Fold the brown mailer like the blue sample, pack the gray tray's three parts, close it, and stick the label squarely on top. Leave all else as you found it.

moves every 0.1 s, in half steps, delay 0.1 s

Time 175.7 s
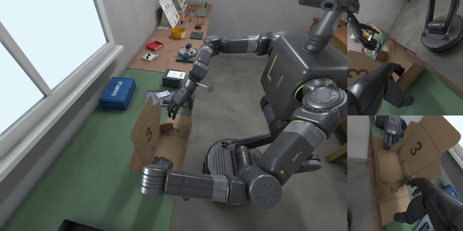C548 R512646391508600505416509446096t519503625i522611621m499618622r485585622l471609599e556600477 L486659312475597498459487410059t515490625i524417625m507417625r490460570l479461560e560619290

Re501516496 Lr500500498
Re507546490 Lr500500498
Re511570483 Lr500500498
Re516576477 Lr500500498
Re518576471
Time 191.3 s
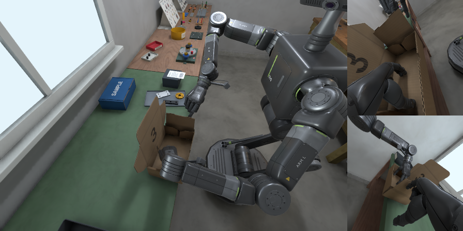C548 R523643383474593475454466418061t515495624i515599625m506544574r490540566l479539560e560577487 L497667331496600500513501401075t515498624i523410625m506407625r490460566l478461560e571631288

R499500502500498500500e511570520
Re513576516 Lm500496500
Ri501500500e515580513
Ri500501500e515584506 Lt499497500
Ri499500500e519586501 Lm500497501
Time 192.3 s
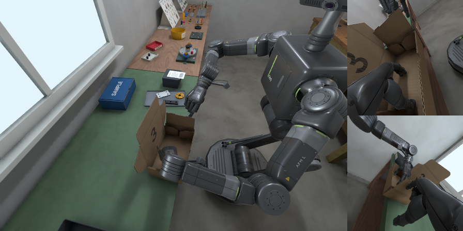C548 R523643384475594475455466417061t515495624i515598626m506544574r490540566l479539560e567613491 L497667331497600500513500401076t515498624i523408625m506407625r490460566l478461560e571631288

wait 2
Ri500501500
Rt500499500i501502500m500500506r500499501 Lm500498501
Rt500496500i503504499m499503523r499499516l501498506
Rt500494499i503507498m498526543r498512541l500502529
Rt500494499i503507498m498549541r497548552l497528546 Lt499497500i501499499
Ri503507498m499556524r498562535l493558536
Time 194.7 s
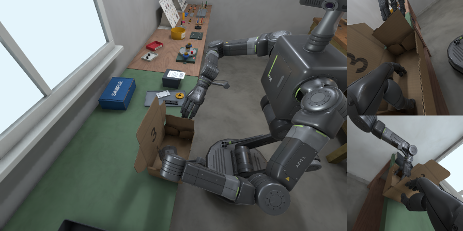C548 R523643384475594475455466417035t524557617i523607624m504606625r487607622l472604603e567613491 L497667331496600500513501401075t515497624i524408625m506408625r490460566l478461560e571631288

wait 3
Lt500498500m500499501
R500500500
Lt500499500i500501499
hold
Lm500499501
Li500499500
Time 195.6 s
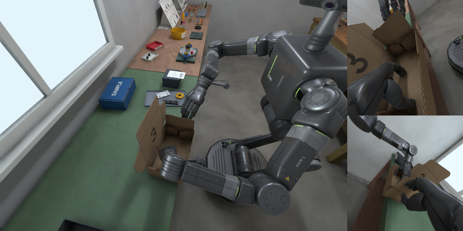C548 R523643384475594475455466418035t524557617i523607624m504606625r487607622l472604603e567613491 L497667332496600500513500401074t515498624i524409625m506408625r490460566l478461560e571631288

R498500499
R495500494502490497500
R491500489505478493500 Lt500499500
R481498485505478493500
R475500483501484496500
R474504482499490497500
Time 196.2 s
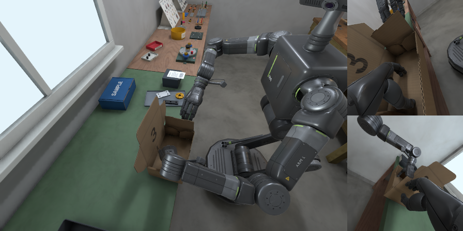C548 R522643382480595475463469412035t524557617i523607624m504606625r487607622l472604603e564608489 L497667332496600500512500401074t515498624i524408625m506409625r490460566l478461560e571631288

R474506482498492499500
R474510482500494500500
R475512480500496500500
R476516481 Lt501499501
R478520483
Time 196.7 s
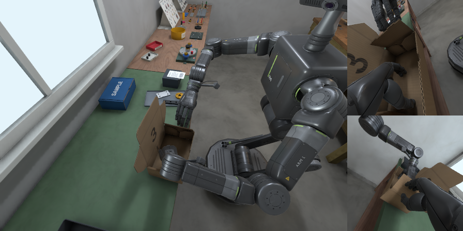C548 R516645377483595473469469410034t524557617i523607624m504606625r487607622l472604603e561606483 L497667332496600500512501401075t515498624i524408625m506409625r490460566l478461560e571631288

R480522486502500497500
R484524489503498495500 Lt501500500m501498501
R487522491506500495500
R489522495512500493500
R487522498519500494500
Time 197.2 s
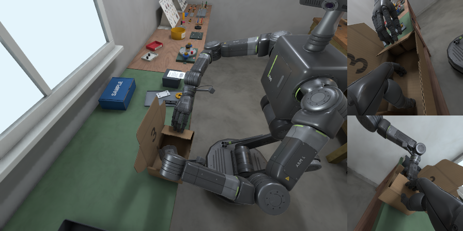C548 R512650373486596474469471409035t524557617i523608623m505606625r487607622l472604603e559608477 L497667332496600500512500401074t515498625i524408625m506409625r490460566l478461560e571631288

R484526501522500493500 Lm500497502
R489528502525502493500
R494526501528502490500
R497522498528500490500
R498526499526500491500
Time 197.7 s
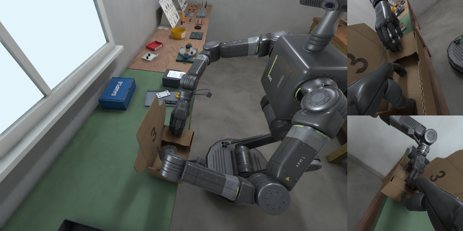C548 R509656374492599492468490406036t524557617i523608623m505607625r487607622l472604603e555605469 L497667332496600500512501401074t515497625i524408625m506408625r490460566l478461560e571631288

R498526499522500493500 Lt501501499
R500526500516502494500 Lm500497501
R502518501 Lt501501500
R501510503504500498500t499502498
Rt498503497
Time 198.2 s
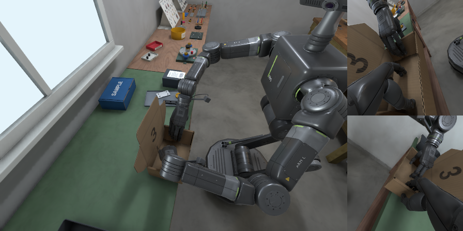C548 R509661374497600508468506406036t524557617i523608623m504608625r487607622l472604603e553603461 L497667331496600501512501401075t515498624i524408625m506408625r490460566l478461560e571631288

Rt497501497
Rt497501497 Lt501501500
Rt497503496
Rt503516487i499497501m500485501r500492501l500489505 Lt501502500
Rt506525480i499488504m500484501r500489502l500487506
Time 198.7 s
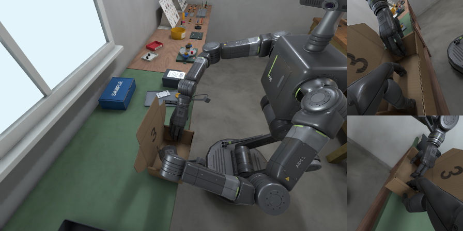C548 R509662374497600508468507405035t520558613i523608623m504608625r487607622l472604602e553603461 L497667331496600500512501401074t515498624i524408625m506408625r490460566l478461560e571631288

R500498500t508525479i500481505r500490501l500489505
Rt508524479i500481504r500490500l500494502 Lm500496501
Rt507526474i500481504r499489501l500490503
Rt495524482i498481503l499488504
Rt485515492l497490503 Lm498495501
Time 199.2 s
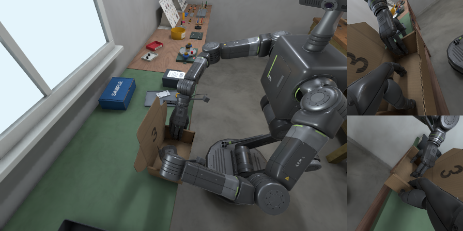C548 R509662375497600508470507405021t537565610i527601626m505601625r488599622l474592608e553603462 L497667332496600500512501401076t515500624i524408625m508409625r490460566l478461560e571631288

Rt482504500i495480503r499493501l496490503 Lt501499500
Lt502498500
Rt506495502i499482502m500497500l500504499 Lm499500502
Rt510485505m500497500r500498500l503507497 Li500501501m499501502
Rt509485504l504507497 Lt502499501m499502502
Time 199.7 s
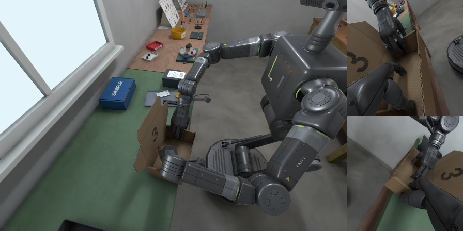C548 R510661373498600508469507405019t530558617i522592628m504592626r487591624l470585611e553603461 L497667331496600500512501401078t514499624i524408625m506404625r490460566l478461560e571631288

Rt507486503l501504498 Lm499503501
Rt504512491l498503499 Lt502499501m499504501
R497502512496502502500t499523486l497502500 Lm499505501
R498502511493502503500t496522487
R498500511491502503500t493520486l499501500 Lt502498500i500500499m498506501
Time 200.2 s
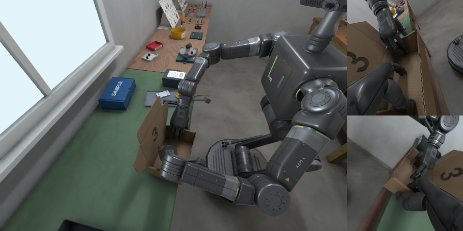C548 R510662372497600507468506405020t541555614i523588629m504590626r487590624l472588610e553603461 L497667331496600500512501401077t515499625i524408626m507405626r490460566l478461560e571631289

R496500509491500503500t489528477
R494498508489502505500m500499500 Lm498506500
R494498505489502505500t493525478i500485501m500495499r500498500 Lm499507501
R493496503489502505500m500491499r500495500 Lt503496501
R492496502489502505500i501483502m500490499r500493500l501501499 Lt503495501m500507501
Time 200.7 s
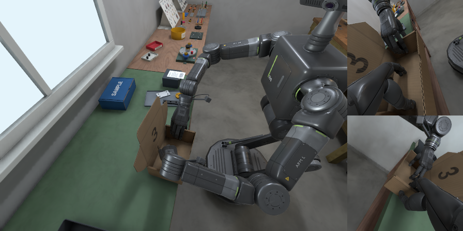C548 R510662373494600499469497405017t535560613i521592628m503591626r487590624l471589609e555607466 L497667332496600500512501401078t514500624i524409625m505406625r490460566l478461560e570631289

Lm500507501
R493494503494504501500 Lm500508501
Rl500504498 Lt503494500
Rl499506498
Rl499506498 Lt503493500m500509500
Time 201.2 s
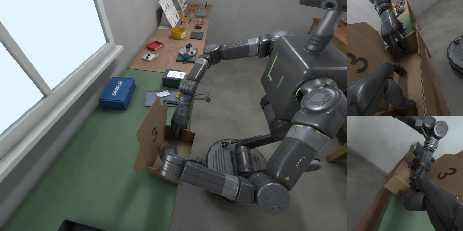C548 R510663373493600495470493405015t536559613i521590628m503589625r486588624l472590609e555608467 L497667332496600500512501401078t515500624i524409625m506406625r490460566l478461560e571631289

Rl499506497
Rl500498501 Lm500510501
Rl501495502
R493492503496504502500e500494507 L504520498t502495501i500500501
R495492504493504503500e502496511 L504522498
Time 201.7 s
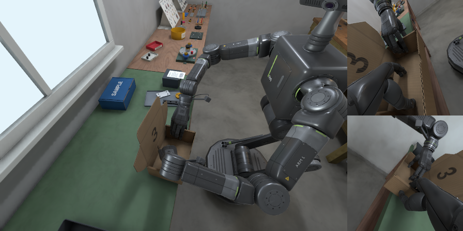C548 R510663373493600494469493405015t536560612i521590628m503589625r486588624l472592608e555608467 L497667332496600500512501401074t516498624i524408625m506410625r490460566l478461560e570631289

R497492505493504503500 L504524498t501496501m500505501
R495492507493504503500 L504526498
R497492508493504503500 Lm499504501
R498492511491504503500l500501500
R498492511l499502499 Lt500497501m499503501
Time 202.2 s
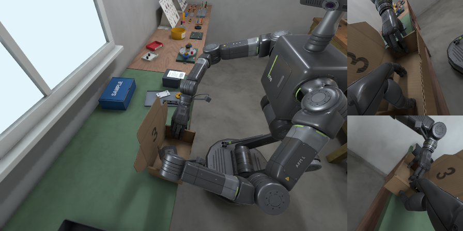C548 R510663373492599492469490405014t535560612i521590628m503589626r486588624l472591609e556608468 L497667332496600500512501401073t516497625i524408626m507410625r490460566l478461560e570631289

R499492512l499503499
R498492513491502503500l498505498 Li500501499
Rl499505498 Lt499498500m499502501
Rl502494502
R499490512l502492503 Lt499499500
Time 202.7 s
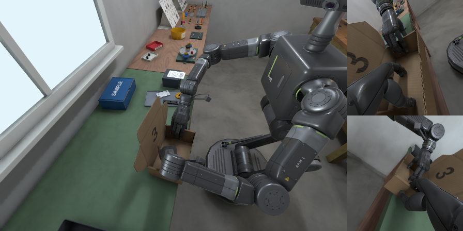C548 R510663373492599490469488406014t535561612i521591628m503589626r486588624l471596607e556609470 L497667332497600500512500401072t516496625i524409625m507410625r490460566l478461560e570631289

Lt498499500m499501501
Rl501494502 Li500499501
Rl500495501 L505526496t498499500m498501501
R499490512492504504500l500497501 Lt498500499m498500501
hold
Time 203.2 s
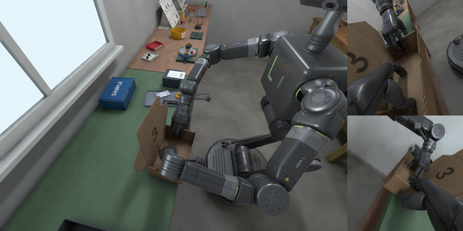C548 R510663373492599490470488405014t537560612i522591628m503589626r486588624l472591609e556609470 L497667332497600500512500401072t516496625i524408626m507410625r490460566l478461560e570631289

Lt497501500
Rt493517487i499499500m501498499r501505498l500501500 Lm499500501
Rt487504500i498498500m501493499r501503498 Lt497502500
R499490512t484504500i498487501m501487498r501499499l500498501
Rt488508496i499481501m501485498r501495500 Lt497502500i499500499m500499501
